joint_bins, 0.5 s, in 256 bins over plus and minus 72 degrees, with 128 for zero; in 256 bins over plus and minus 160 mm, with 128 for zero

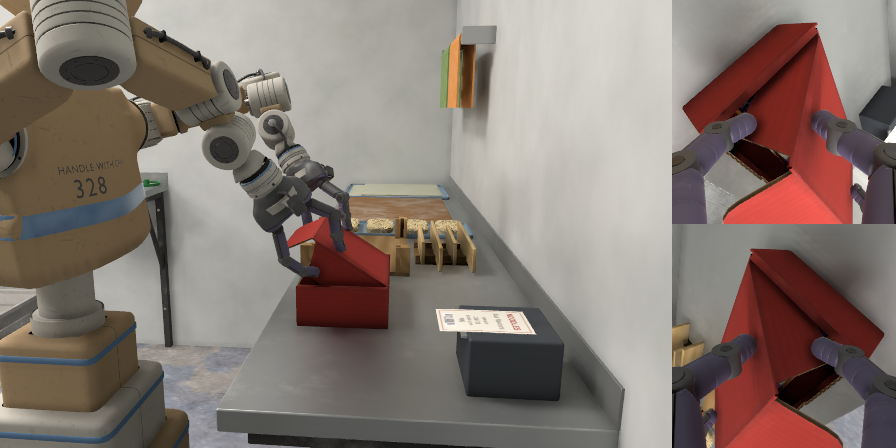R joints 120 23 -114 110 -49 -14 -33, 502 -93 113, 53 31 -79, -68 -39 -62, 40, tips 0 -28 146, 0 28 146. L joints 109 24 -97 108 -62 -18 -37, 502 84 113, 53 -31 -79, 68 -39 62, 39, tips 0 28 146, 0 -28 147. Torso joints 391. Base. Camera 605 -933 343, -10 97 -21, 99 10 0

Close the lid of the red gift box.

136 139 128 148 128 118 135 71 128 128 128 128 128 128 125 137 128 125 138 139 100 48 128 128 128 128 130 128 128 128 128 128
